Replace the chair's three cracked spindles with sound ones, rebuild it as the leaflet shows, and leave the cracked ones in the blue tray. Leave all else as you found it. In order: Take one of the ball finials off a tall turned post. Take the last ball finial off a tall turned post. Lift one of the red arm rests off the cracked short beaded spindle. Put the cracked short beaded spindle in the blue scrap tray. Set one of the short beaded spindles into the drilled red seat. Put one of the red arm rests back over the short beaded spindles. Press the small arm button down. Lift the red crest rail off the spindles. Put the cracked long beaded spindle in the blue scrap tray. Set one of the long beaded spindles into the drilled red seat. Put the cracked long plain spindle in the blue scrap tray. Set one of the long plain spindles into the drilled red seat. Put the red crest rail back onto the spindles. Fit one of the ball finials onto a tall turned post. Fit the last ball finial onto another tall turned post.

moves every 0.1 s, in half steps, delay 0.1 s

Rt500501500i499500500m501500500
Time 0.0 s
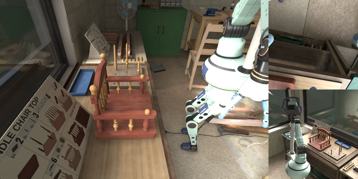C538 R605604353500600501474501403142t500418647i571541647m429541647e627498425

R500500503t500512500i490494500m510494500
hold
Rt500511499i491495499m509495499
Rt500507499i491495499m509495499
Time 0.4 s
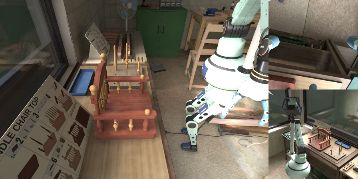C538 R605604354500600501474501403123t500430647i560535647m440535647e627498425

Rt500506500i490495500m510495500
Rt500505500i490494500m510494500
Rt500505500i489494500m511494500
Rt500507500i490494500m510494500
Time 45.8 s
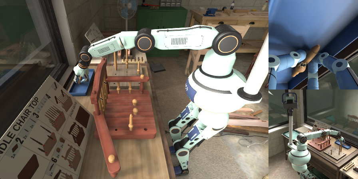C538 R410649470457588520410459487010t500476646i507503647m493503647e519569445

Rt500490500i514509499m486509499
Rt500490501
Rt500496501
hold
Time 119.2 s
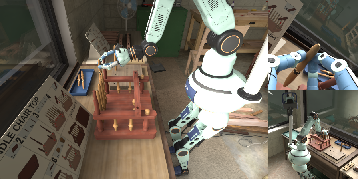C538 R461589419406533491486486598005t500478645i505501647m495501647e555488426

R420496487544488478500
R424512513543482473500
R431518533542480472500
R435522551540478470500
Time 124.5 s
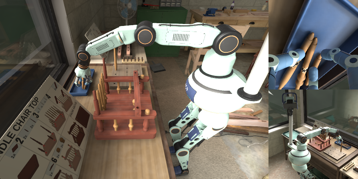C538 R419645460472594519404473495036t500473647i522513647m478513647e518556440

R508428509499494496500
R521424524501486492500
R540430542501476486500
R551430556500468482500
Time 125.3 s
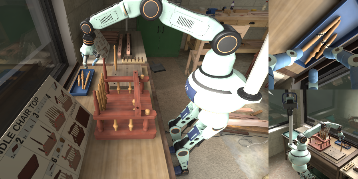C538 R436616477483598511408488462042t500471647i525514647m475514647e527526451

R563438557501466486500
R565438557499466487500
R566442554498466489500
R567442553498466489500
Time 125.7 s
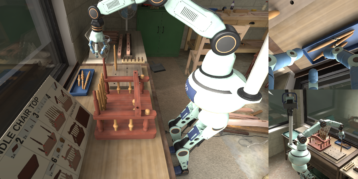C538 R450602489489599507420496440042t500471647i525514647m475514647e536513456

R568442554498466489500
R568442554497464487500
R567442553495464488500
R560462548496470490500
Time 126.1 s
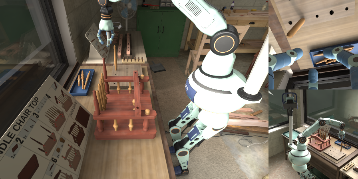C538 R463591499495600503437499423042t500471647i525514647m475514647e542506460

R546498537498476491500
R528528523498484494500
R512544511
R503540503
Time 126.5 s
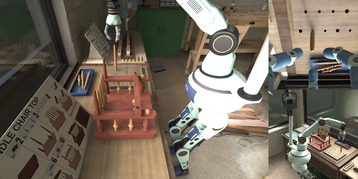C538 R474590507500600500452500412042t500471647i525514647m475514647e546505465

R500518500502500499500
R499504498
hold
R500500500
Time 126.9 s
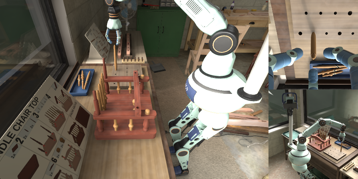C538 R474594507501600500453501412042t500471647i525514647m475514647e545505465

R497508500t500505500i495498500m505497500
R492524499
R489538499t500505500i495497500
R492542499t500505500i495497500m505497500
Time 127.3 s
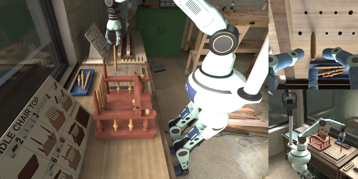C538 R473596507501600500452501412035t500474647i522513647m478513647e544507465

R496538501t500505500i495497500m505497500
R498534501t500505500i495497500m505497500
R500526500t500505500i495497500m505497500
R500514500t500505500i495497500m505497500
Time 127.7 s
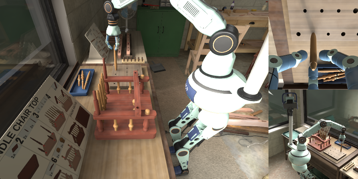C538 R472606507501600500453501412021t500481647i516509647m484509647e541511466

Rt500505500i495497500m505497500
R500500500t500505500i495497500m505497500
Rt500505500i495497499m505497499
Rt500501499i497498498m503498498
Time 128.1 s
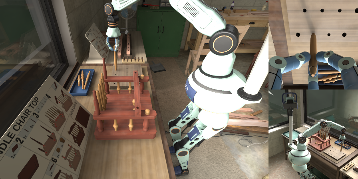C538 R472606507501600500453501412011t500486647i512507648m488507648e541511466

Rt500504497i493496495m507496495
Rt500508495i489494493m511494493
Ri489494493m512494493
R500486500i489494494m511494494
R500464500
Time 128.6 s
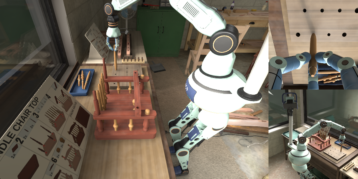C538 R472607507501600500453501412009t500487646i511506646m489506646e541511466

R501448492
R503438479
R506438455
R506448428498500501500
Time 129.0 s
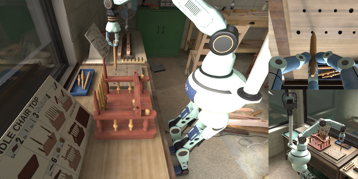C538 R472595504501600501452501412009t500487646i510506646m490506646e545504462

R508456408
R511460403498500501500
R511458403
R511456406497498500500
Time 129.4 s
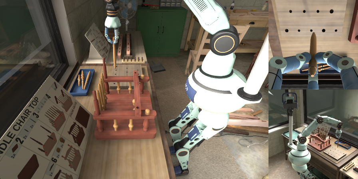C538 R474585484499600500453500412009t500487646i510506646m490506646e551493451

R509454407
R508454408
R506454410497498500500
R505454408
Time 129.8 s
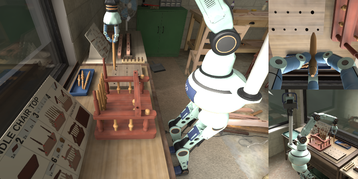C538 R476575464499600500453499412009t500487646i511506646m490506646e558486442

R504458404497498500500
R503464402497498500500
R498478403497498500500
R493492400497498500500
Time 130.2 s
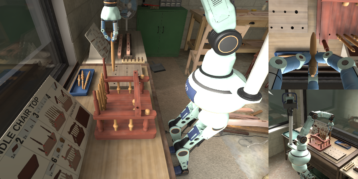C538 R477566443498600499455498411009t500487646i510506646m490506646e562483434

R481516408
R466542424499502498500
R457566447502504499500
R457584471503504497500
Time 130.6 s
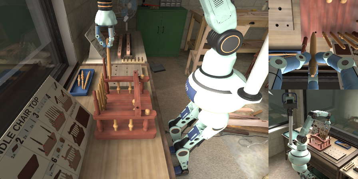C538 R473570426499600498455498411009t500487646i510506646m490506646e557486429

R468586488503502497500
R482574497502502499500
R492560499t500508496i490493494m510494494
R498552501
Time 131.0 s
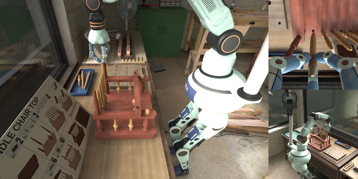C538 R466588422501600501453501412009t500487646i510506646m490506646e546495427

R501536502
R500514500
hold
hold
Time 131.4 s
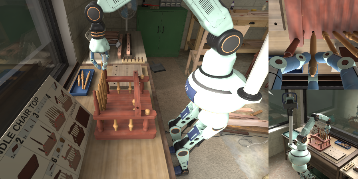C538 R465596422501600501452501412009t500487646i511506646m490506646e544498427

hold
R501508502
R503516503
R503518503
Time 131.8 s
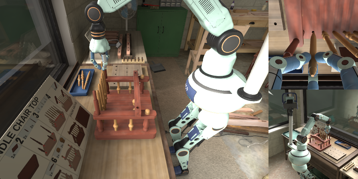C538 R466597422501600501452501412009t500487646i511506646m490506646e543498427

R501518502
R500518500
R500514500
R500508500
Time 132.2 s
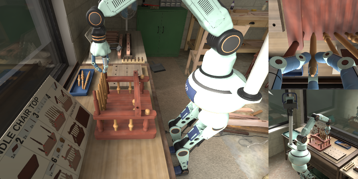C538 R466601423501600500452501412009t500487646i511506646m490506646e542499427

hold
hold
hold
R499514498
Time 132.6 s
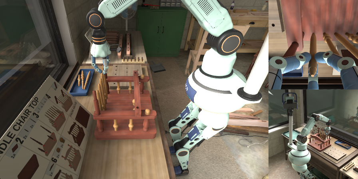C538 R466601423501600500452501412009t500487646i511506646m490506646e542499427

R499526498
R499522498
hold
hold
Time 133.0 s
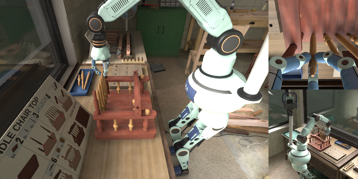C538 R465605422501600501452501412009t500487646i511506646m490506646e541501427

hold
Rt500504498i495497498m505497498
Rt500501500i499500500m501500500
Rt500498500i502501500m498501500
Rt500496500i504502500m496502500
Rt500496499i503502499
Rt500497500i503502500m497502500
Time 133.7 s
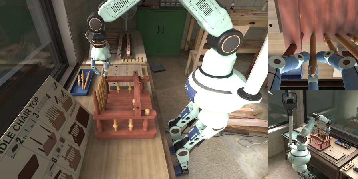C538 R466605422501600500453501412016t500483646i514508646m486507647e541501427

Rm498502500
Rm498501500
Ri501501500
Rm499501500
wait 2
R500474500t500488500i511506500m489506500
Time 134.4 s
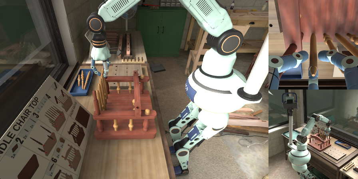C538 R466605422501600500453501412021t500481646i516509646m484509647e541501427

R500446500t500476500i521512500m479512500
R505428496t500470500i526515500m474515500
R513428491t500479500
R540454476
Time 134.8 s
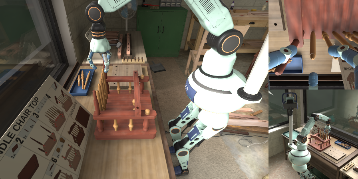C538 R467591421501600501452501412076t500453647i539523647m460523647e546495427

R568484459
R583496455
R588496458500500500500
R589500459
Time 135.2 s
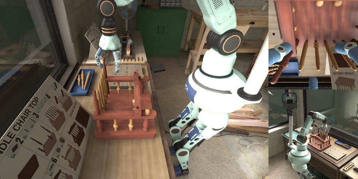C538 R484589412500600501452501412084t500450647i543525646m456525647e559485424

R588504458
R586500459
R583498462
R567518471
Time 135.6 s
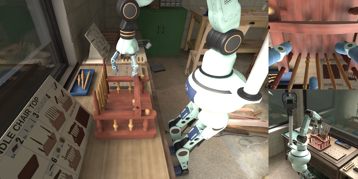C538 R500589405500600501452501412084t500450647i543525646m456525647e569479423

R542542482
R519552491
R504546499
R500526500
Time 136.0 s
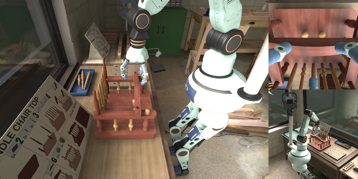C538 R508599401500600501452501412084t500450647i543525646m456525647e570479421

hold
R500500500
hold
R500504500
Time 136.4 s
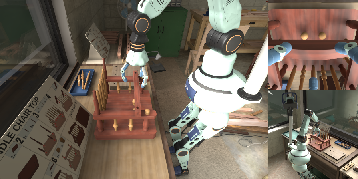C538 R509600401501600501453501412084t500450647i543525646m456525647e569479421

R500522500
R500540500
R498548501
R500550500
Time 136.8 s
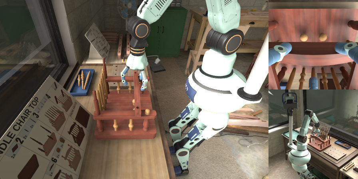C538 R508607401501600501453501412084t500450647i543525646m456525647e565482419

R500546500
R500536500
R500520500
hold
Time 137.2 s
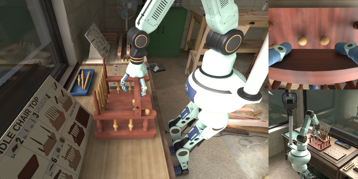C538 R509615401501600501453501412084t500450647i543525646m456525647e560485418

hold
Rt500511500i491495500m510494500
Ri489494500m511494502
Rm508495504
Rm508495503
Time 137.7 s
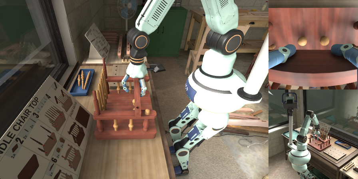C538 R509615401501600501453501412067t500459647i536521647m464521648e560485418

Rt500503500i496498500m511494501
Rt500503500i495497500m513492499
Rt500503500i494497500m514492499
Rm513492498
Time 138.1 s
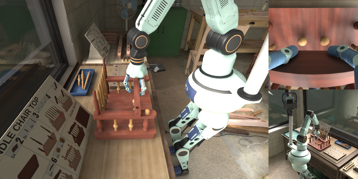C538 R509615401501600501453501412050t500462647i531517647m477513649e560485418

Rt500499500i498500500m512493497
Ri501502500
Rt500498500i503504500m512493496
Rt500497500i505506499m514493495
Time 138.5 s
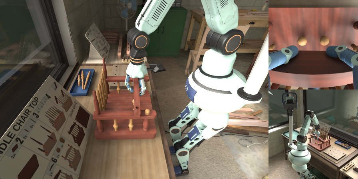C538 R508615401501600501453501412046t500461647i532517647m485509649e560485418

Rt500497500i505507499
hold
R500496500t500500499i498504499
R500476500t500502499i492502499
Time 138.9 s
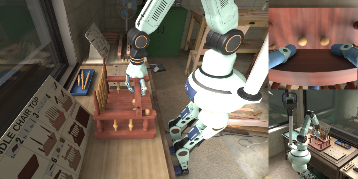C538 R509615401501600501453501412051t500458647i538522646m488507648e560485418

R496452501
R483436499
R467428499
R448422498
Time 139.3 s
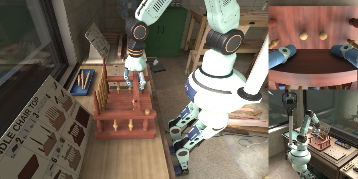C538 R506604401500600501453501412050t500458646i536522646m487507649e565482419

R435422498
R432422498
R431424497
R426434498
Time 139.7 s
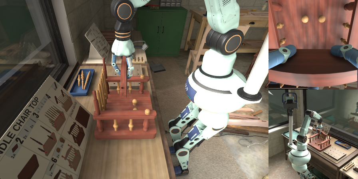C538 R490585400501600501452501412050t500458646i536522646m487507649e564482420

R419450499
R415472497
R418488497
R435500498
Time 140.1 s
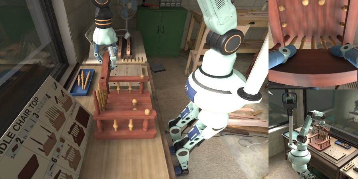C538 R472578400501600501452501412050t500458646i536522646m487507649e552491419

R456508498
R477506498
hold
R501498502
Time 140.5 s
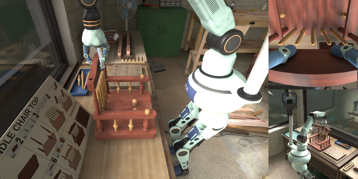C538 R466579400501600501452501412050t500458646i536522646m487507649e547495418

hold
hold
hold
R499506498500498503500
R500514497500498506500
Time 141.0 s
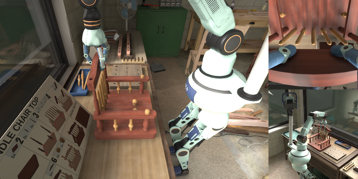C538 R466579400500600501452501412050t500458646i536522646m487507649e548495418

R502520499500498506500
R500522500500498506500
R500524500
R500522500
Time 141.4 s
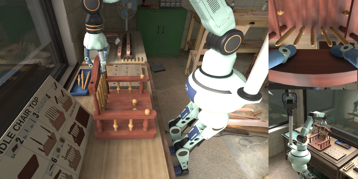C538 R466584400496600500454499411050t500458646i536522646m487507649e548494418

R500512500
hold
hold
R500514500
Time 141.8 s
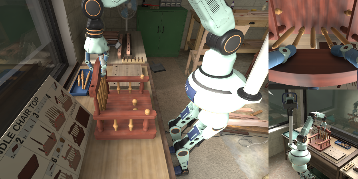C538 R466587400496600500454499411050t500458646i536522646m487507649e548495418

R500530500
R500532500
R500522500
R501518502
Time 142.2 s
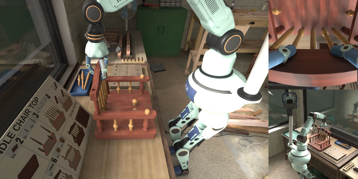C538 R466592400496600500454499411050t500458646i536522646m487507649e546497417

R501516502
R500510500
hold
hold
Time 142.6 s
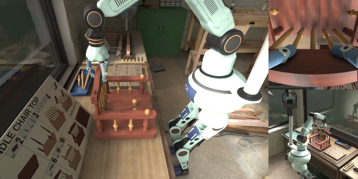C538 R466595400496600500454499411050t500458646i536522646m487507649e545497417

Rt500487500i510505500m493504500
Rt500475499i519511500m492505499
Rt500469497i519511499m492505499
R500502500t500489499i513507499m491505499
Rt500505501i501499500m490506499
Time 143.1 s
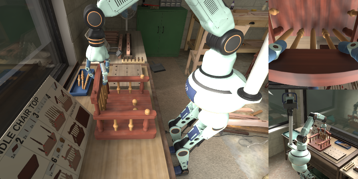C538 R466595400496600500454499411086t500432645i552532646m480512648e545497417

Rt500512502i496496501m489506499
Rt500509501i494496501
Rm495503500
hold
